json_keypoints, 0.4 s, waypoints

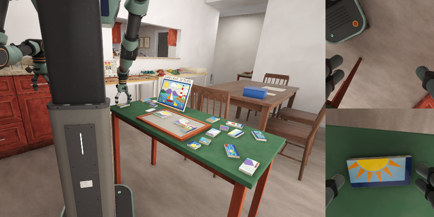R 525 -161 31, 0 0 -100, 62 -78 0, 101, tips 0 -60 146, 12 58 146, -12 59 147. L 290 277 185, 0 0 -100, 47 88 0, 103, tips 0 61 145, 12 -59 147, -12 -59 147. Base. Camera -786 -153 422, 92 -23 -32, -23 -97 5
{"right": {"points": [524.8, -160.7, 150.7, 487.1, -113.9, 30.5, 562.7, -208.5, 31.0], "thumb": [0.0, -59.6, 145.9], "index": [11.5, 58.1, 146.3], "middle": [-11.5, 59.0, 146.7]}, "left": {"points": [290.1, 276.8, 304.8, 318.9, 331.2, 184.8, 261.6, 222.2, 184.8], "thumb": [0.0, 60.9, 145.4], "index": [11.5, -59.4, 146.6], "middle": [-11.5, -59.4, 146.9]}, "base": [0.0, 0.0, 0.000]}

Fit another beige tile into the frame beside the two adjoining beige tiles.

{"right": {"points": [526.5, -159.8, 134.9, 491.1, -116.1, 14.5, 562.7, -205.0, 15.3], "thumb": [0.0, -60.6, 145.9], "index": [11.5, 54.3, 146.3], "middle": [-11.5, 51.4, 146.6]}, "left": {"points": [290.8, 276.6, 304.6, 319.8, 331.4, 184.7, 262.2, 222.0, 184.5], "thumb": [0.0, 60.9, 145.3], "index": [11.5, -59.7, 146.6], "middle": [-11.5, -59.7, 146.9]}, "base": [0.0, -0.1, 0.000]}
